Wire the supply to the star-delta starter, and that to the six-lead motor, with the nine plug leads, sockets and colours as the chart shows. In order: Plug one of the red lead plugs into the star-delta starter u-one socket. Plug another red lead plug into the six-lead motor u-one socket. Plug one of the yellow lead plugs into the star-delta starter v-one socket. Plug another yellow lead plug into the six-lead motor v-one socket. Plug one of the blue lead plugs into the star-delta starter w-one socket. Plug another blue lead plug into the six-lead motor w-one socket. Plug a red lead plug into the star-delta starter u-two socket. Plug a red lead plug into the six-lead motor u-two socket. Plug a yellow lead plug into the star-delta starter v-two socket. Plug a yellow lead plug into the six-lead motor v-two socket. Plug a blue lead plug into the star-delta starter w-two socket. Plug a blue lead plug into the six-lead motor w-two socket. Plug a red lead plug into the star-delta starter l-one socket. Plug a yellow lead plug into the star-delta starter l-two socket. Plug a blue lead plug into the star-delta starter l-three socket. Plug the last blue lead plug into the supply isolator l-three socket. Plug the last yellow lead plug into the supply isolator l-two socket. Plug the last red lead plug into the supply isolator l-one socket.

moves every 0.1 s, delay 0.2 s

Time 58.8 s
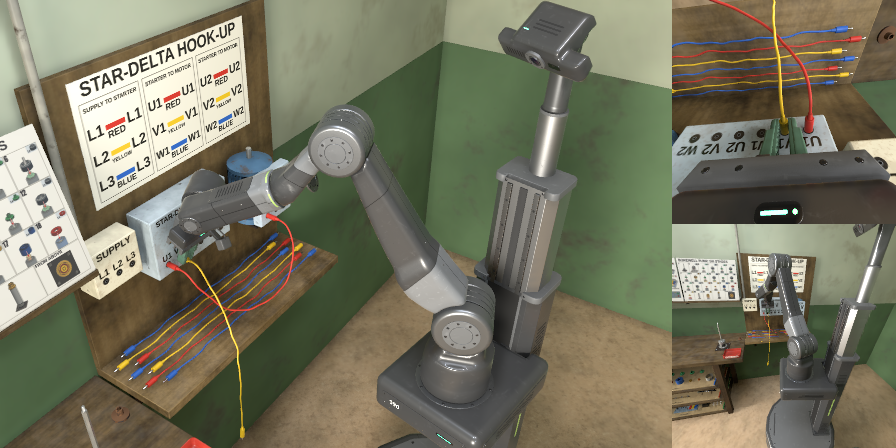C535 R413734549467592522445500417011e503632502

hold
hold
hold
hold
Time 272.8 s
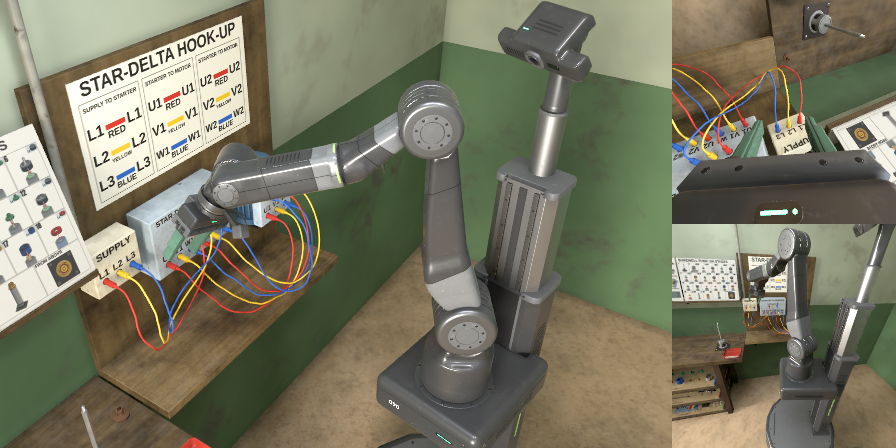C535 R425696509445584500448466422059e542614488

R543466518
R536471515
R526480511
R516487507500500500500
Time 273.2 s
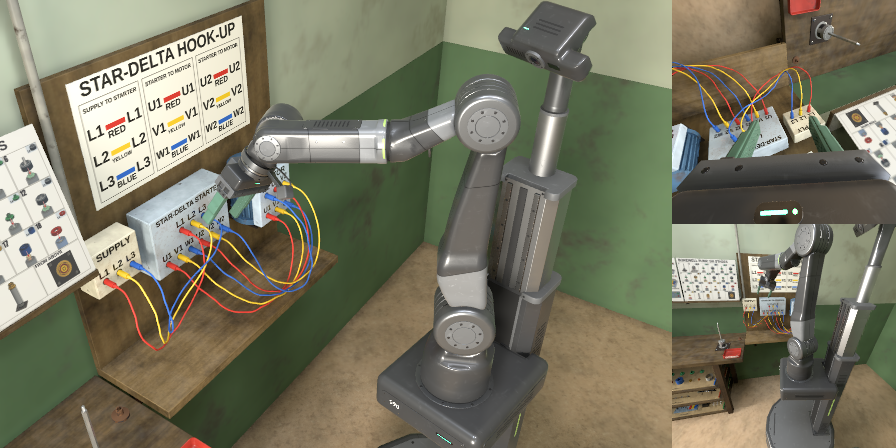C535 R445681517445584500448465422070e563612487

R507494503
hold
hold
R500499499
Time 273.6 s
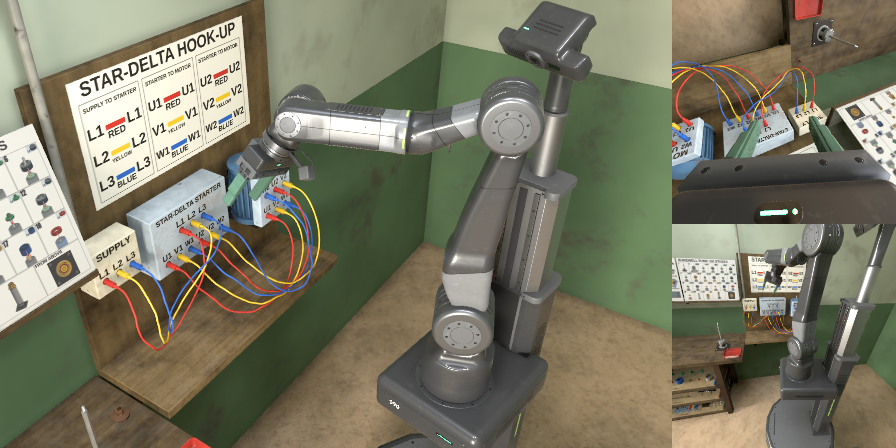C535 R453675521445584499448465422070e570612486

hold
R500499499
hold
R499500499
hold
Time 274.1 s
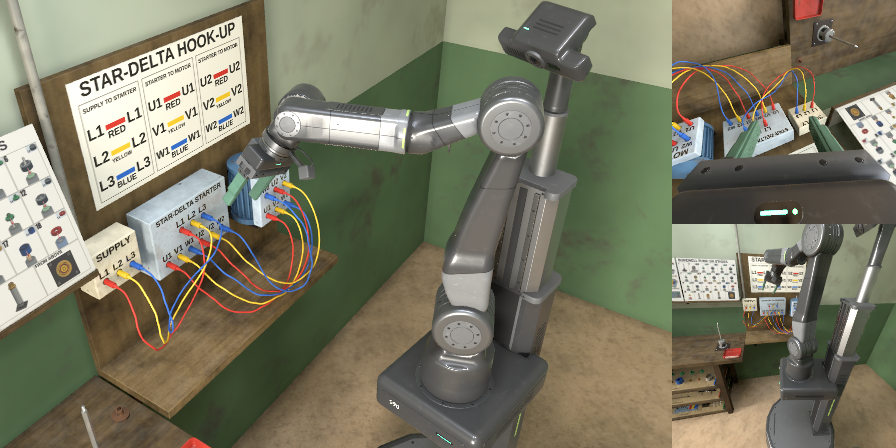C535 R453674521445584499448466422070e570612486

hold
hold
hold
hold
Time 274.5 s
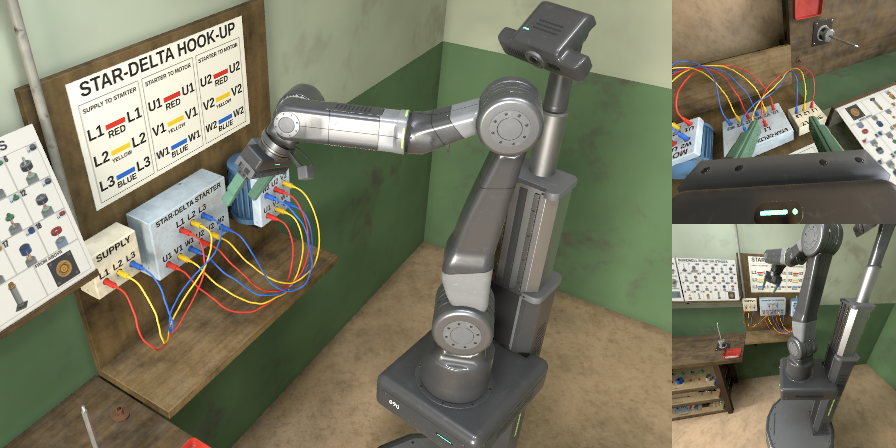C535 R453675520445584499448466422070e570612486

hold
hold
hold
hold
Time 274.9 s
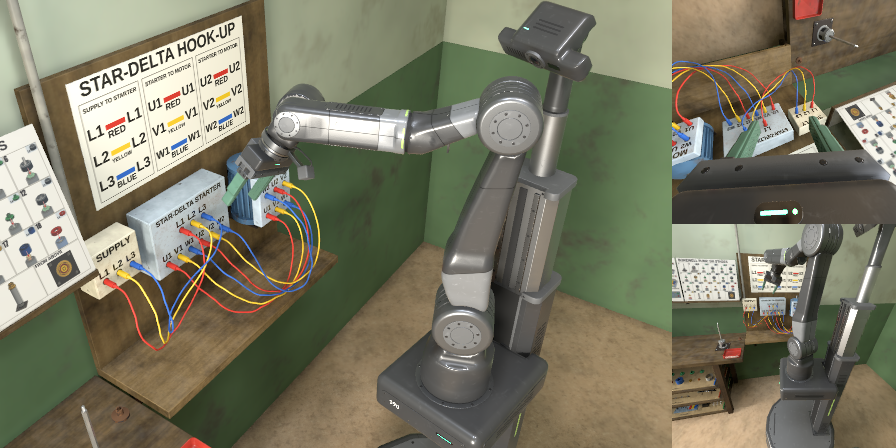C535 R453675520445584499448466422070e570612486

hold
hold
hold
hold
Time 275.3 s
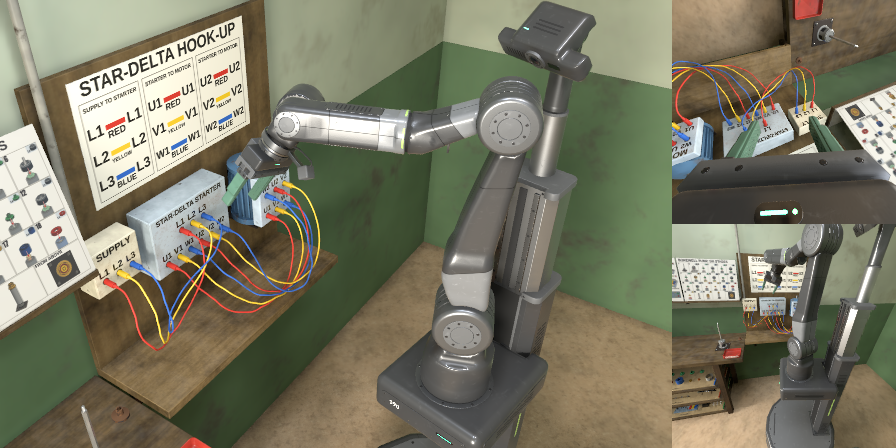C535 R453675520445584499448466422070e570612486

done
